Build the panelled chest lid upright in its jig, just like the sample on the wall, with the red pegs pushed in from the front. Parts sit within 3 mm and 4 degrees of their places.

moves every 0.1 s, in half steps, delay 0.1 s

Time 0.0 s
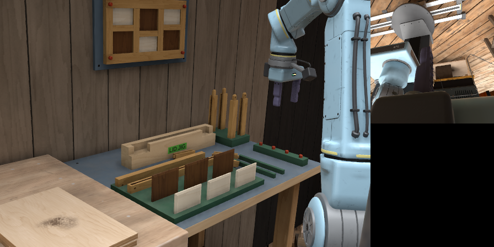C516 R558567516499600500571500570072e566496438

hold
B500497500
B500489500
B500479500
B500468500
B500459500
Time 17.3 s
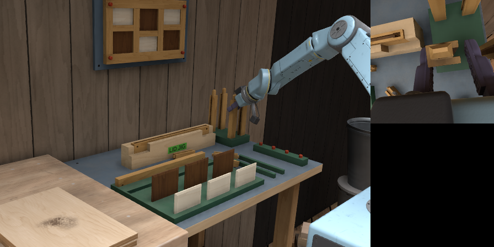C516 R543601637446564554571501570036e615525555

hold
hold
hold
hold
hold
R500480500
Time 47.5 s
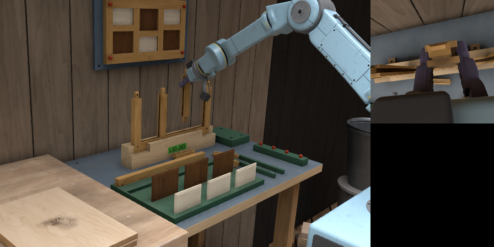C516 R497575613444560557571501570025e578510532

R498544499
R498540499
R500524500
R499510502
R497504503
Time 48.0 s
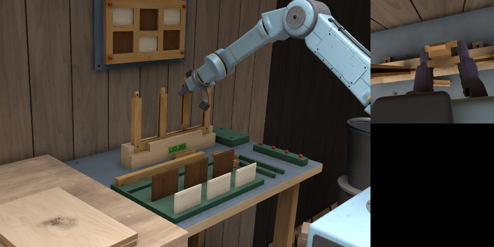C516 R497583613444560557571501570025e576513533

R499500504
R503502505
R503504503
R501510498
R499522496
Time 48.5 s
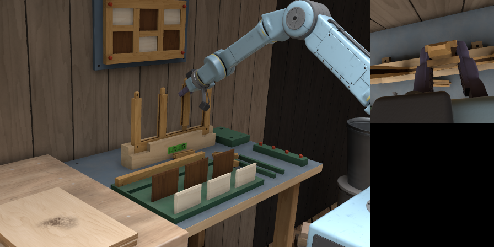C516 R497584614444560557571501570025e576514534

R501534498
R501524498
hold
hold
hold
R500502500498500499515
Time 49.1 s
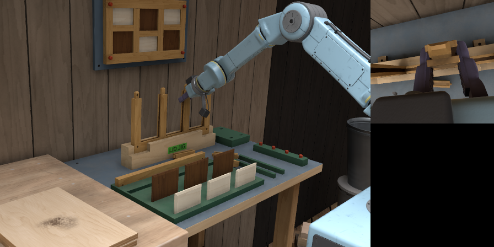C516 R497588613444560557571501570025e574516534

hold
hold
hold
R500498500
hold
hold
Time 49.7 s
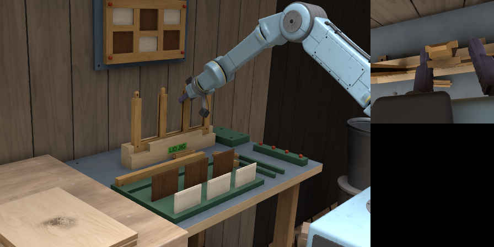C516 R497589613444560557571501570040e574516534

hold
R514492482496500494500
R532484460488500486500
R551478439481494475500
R559486429475486467497
R553502427484472465500e560464503
